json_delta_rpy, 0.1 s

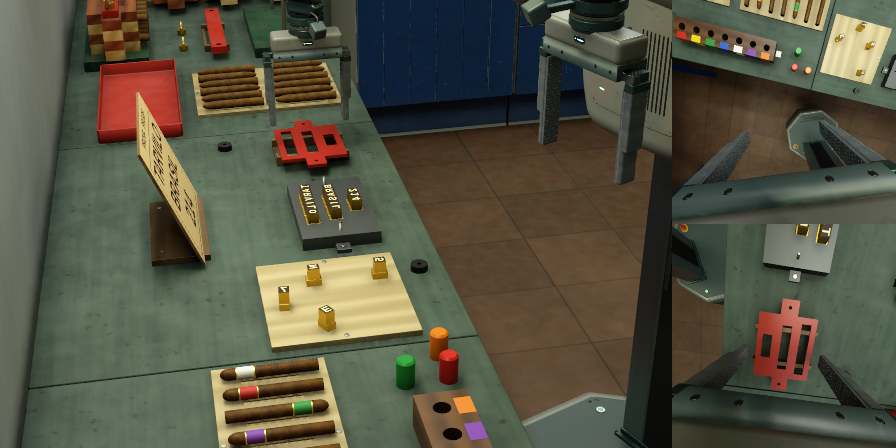R 406 -559 81, 1 1 -100, 93 -37 0, 128. L 460 248 325, 0 0 -100, 0 -100 0, 128. Base. Camera 1361 1184 921, -44 -76 -48, -86 51 -3

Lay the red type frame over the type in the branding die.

{"right": {"position": {"x": 0.1, "y": 0.0, "z": -3.7}}}
